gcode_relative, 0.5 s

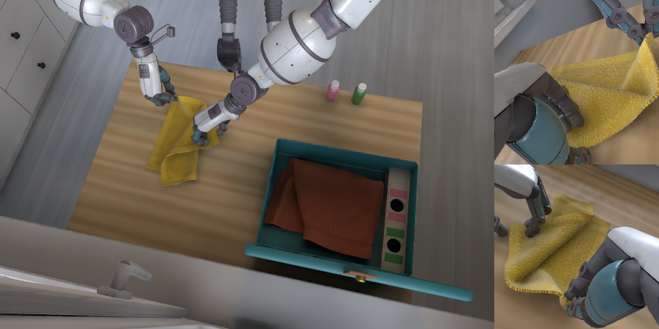R 549 -252 813, -11 27 -96, 97 -19 -17, 0, tips 20 49 154, 31 63 155, 8 58 153. L 672 -117 783, 3 -5 -100, -38 92 -6, 30, tips 21 -33 153, 30 -83 154, 6 -85 154. Camera 1217 38 1873, -37 -4 -93, 0 100 -4

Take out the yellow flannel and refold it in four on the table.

T2 G91 G1 X1.4 Y-4.2 Z-0.3 A0.0 B0.0 C0.0 S16.3
T2 M100 (thumb) 0.2 -6.8 0.4
T2 M100 (index) -0.1 7.6 0.6
T2 M100 (middle) 0.0 7.7 0.5
